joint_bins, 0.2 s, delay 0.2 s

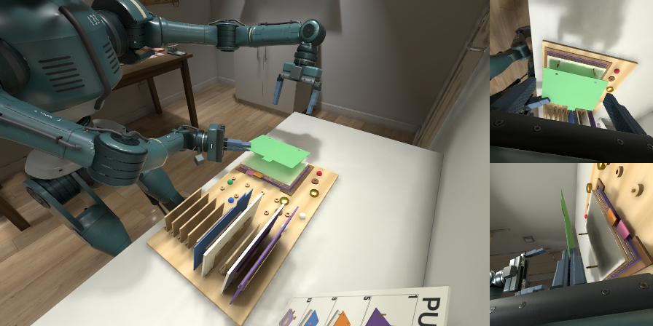R joints 64 -11 -120 85 -20 -88 16, 444 172 104, 94 31 -12, -6 -18 -98, 1. L joints 75 46 -66 62 97 -98 90, 545 317 192, -11 -36 -92, 96 -28 -1, 110. Torso joints 387. Base. Camera 664 -380 522, -30 72 -63, 93 37 -2

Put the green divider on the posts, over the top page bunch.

127 128 128 127 127 128 129 1 128 128 128 128 128 128 128 255 128 128 128 128
